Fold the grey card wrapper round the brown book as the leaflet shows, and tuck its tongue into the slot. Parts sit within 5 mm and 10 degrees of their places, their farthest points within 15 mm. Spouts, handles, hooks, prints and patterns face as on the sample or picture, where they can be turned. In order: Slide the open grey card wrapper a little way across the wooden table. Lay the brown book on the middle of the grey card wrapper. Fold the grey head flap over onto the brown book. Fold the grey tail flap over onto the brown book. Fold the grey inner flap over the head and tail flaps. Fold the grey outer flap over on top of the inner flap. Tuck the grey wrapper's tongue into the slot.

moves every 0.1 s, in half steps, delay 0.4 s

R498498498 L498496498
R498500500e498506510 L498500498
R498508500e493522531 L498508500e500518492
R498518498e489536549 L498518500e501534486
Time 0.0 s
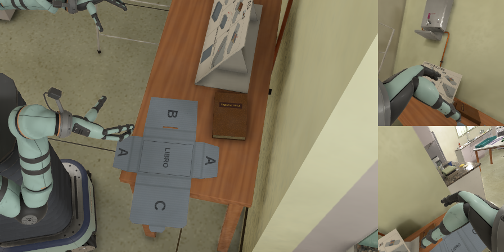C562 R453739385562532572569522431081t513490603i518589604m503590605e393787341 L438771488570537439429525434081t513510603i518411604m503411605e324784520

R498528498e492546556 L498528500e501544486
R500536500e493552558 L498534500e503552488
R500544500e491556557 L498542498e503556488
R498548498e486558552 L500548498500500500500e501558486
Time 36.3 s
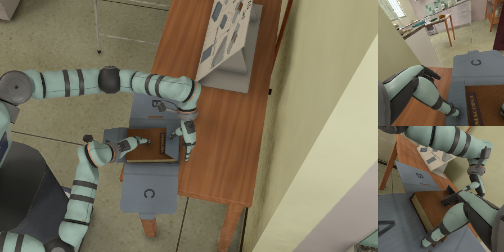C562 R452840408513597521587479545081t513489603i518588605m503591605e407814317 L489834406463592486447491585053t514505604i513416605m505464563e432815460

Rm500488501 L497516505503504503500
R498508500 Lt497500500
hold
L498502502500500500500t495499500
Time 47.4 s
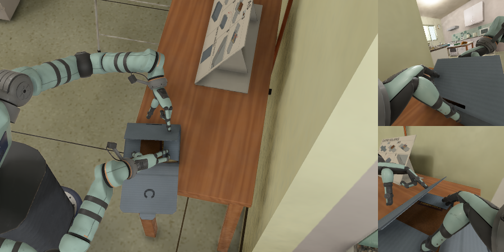C562 R467836403507574567600493498081t510486601i517593602m501593603e407808307 L473833428476577441427526563062t513510603i514409603m505464563e403834488

R482502396490526518500t504499501i501500500m506503500 L495514497507486514500
R481508403490528518500e475474447 L494506499508488510500i498504501
R481516412490530516500t501502501e477478458 L496502499505492505500
R483522420490532516500 Lt501500500
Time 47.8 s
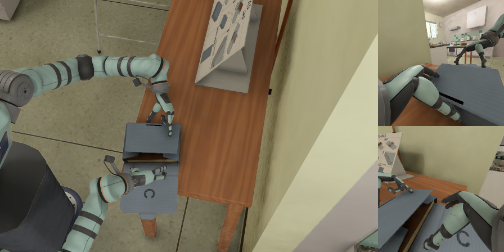C562 R465834386508576564600498491081t508489602i517590604m498587605e404804293 L473838427468570436425522562062t513511603i513409603m505464563e402836486

R483524429492532517500 Li497506502
R484520443493528513500 Li496506502
R489514459494520509500 Lt502499501
R495506478497510505500 Li495507502
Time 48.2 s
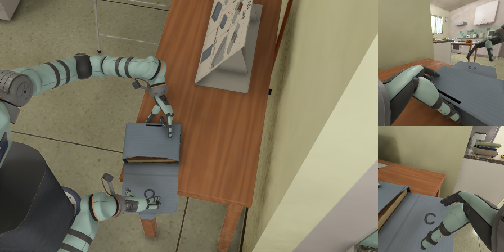C562 R462836364511581557595509469081t512488603i518588605m503591605e398799281 L472840427468570436419515557062t511511603i515408603m505464563e401836488

Lt503499501
Li495507502
hold
Lt503499501i494508502
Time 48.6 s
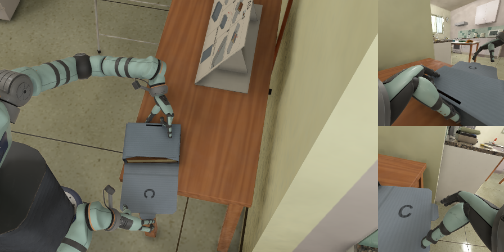C562 R459841352513585551586516452081t512489603i518588605m503590605e394797276 L472840427468570436419515556062t511511603i515409603m505464563e401836488

hold
hold
R500500502 Lt504498501i494509502
hold
Li494509502
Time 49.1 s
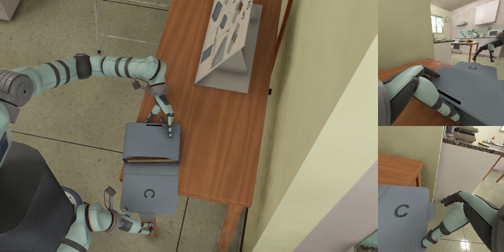C562 R459842351513586550585517449081t512489603i518588605m503590605e394797276 L472840426469570436419515556062t512511603i514410603m505464563e401836488

hold
Lt504497501i494510502
Ri499502499m500499500
Ri498502499m500485499
Ri497502499m500460488 Li494511502
Ri496502499m501454471 Li493511502
Rm502465461 Lt505497501
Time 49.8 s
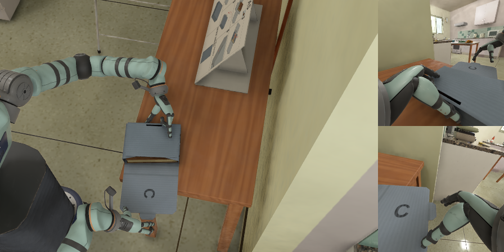C562 R459842351513585550585517449081t512489603i518588605m503590605e395797277 L472840426469570436419516557062t512511603i514410603m505464563e401836488

Rm502484470
L498506502503498505500i494512502
Rm500499495
hold
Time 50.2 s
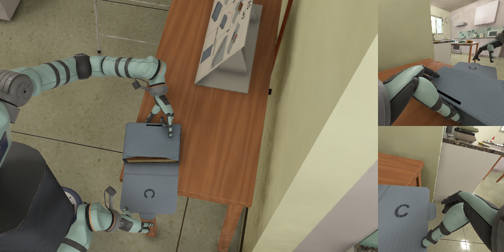C562 R459842351513586550585517449072t512490603i515587605m503561599e395797277 L472840426469570436419516557062t512511603i514410603m505464563e401836488

Rm500500499 L498504500i494513503
Lt505496501i493514503
hold
hold
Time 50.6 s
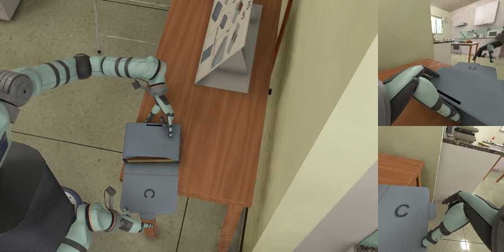C562 R459842351513585550585517449061t512490603i513589604m505537563e395797277 L472840427469570435419516557062t512511603i513409603m505464563e401836488

R500500500502502502500t501502501i500498501 Li494514502
R500504502505502507500t501510503i500490503m500500499
R502506502508502510500t500504501i500496501m499500500
R502506502508504512500t500510502i500491502m500500499 Li494515503
R502508502509504514500t500521502i500480502m500500497 Lt506495501
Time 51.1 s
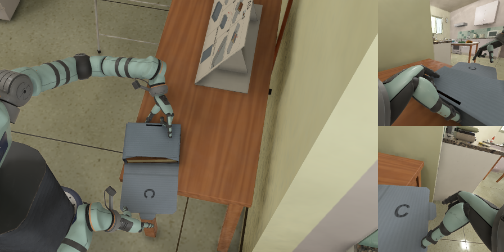C562 R459842351513585550584517449061t512490603i513589604m505537563e395797277 L472840426469570436419516557062t512511603i513410603m505464563e401836488

R501508504509504514500t500502500i500501499m500500501 Li494516503
R502508502508504512500t500496498i500508497m500500501 Lt505496500i494517503
R502508502508502512500i500518497m500500502 L498506500
R500510510505494507500t500498498 Lt507497500
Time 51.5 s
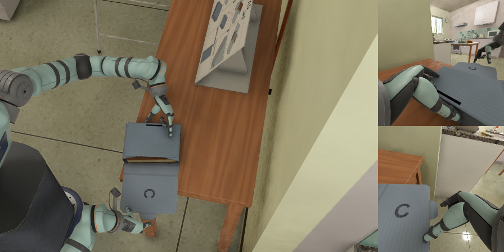C562 R459844351508584554582525448050t513496605i513580607m505537562e395798277 L472840426469570435419516557062t512511603i513410603m505464563e401836488

R499512514500488500500t500502500 Lt505497500
R497504514492486488500t500504500i500495501 Lt503497500
R494494509487486477500t500518500i500479502m500500498
R492490507486488470500t500501500i500497500m501500500 Lt501497500
